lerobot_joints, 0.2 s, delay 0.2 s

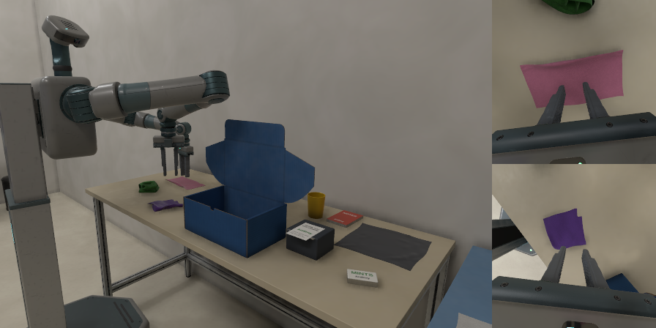R joints 101 35 -114 137 83 -71 42, 410 -141 162, 0 0 -100, 86 -50 0, 37. L joints 74 32 -90 89 77 -81 60, 644 170 52, 0 0 -100, -3 100 0, 40. Torso joints 759. Base. Camera -204 -1446 528, 61 76 -23, 78 -62 0
{"right_j1.pos": 101.4, "right_j2.pos": 34.9, "right_j3.pos": -114.0, "right_j4.pos": 137.0, "right_j5.pos": 83.1, "right_j6.pos": -71.2, "right_j7.pos": 41.6, "right_grip.pos": 29, "left_j1.pos": 74.3, "left_j2.pos": 31.6, "left_j3.pos": -90.0, "left_j4.pos": 88.8, "left_j5.pos": 76.8, "left_j6.pos": -81.5, "left_j7.pos": 59.7, "left_grip.pos": 31, "t1.pos": 758.5, "forward.pos": 0.0, "left.pos": 0.0, "turn_left.pos": 0.0}

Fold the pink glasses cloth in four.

{"right_j1.pos": 101.3, "right_j2.pos": 34.8, "right_j3.pos": -114.0, "right_j4.pos": 137.0, "right_j5.pos": 83.0, "right_j6.pos": -71.2, "right_j7.pos": 41.7, "right_grip.pos": 29, "left_j1.pos": 73.9, "left_j2.pos": 31.6, "left_j3.pos": -90.1, "left_j4.pos": 88.7, "left_j5.pos": 76.4, "left_j6.pos": -81.1, "left_j7.pos": 59.7, "left_grip.pos": 31, "t1.pos": 758.5, "forward.pos": 0.0, "left.pos": 0.0, "turn_left.pos": 0.0}
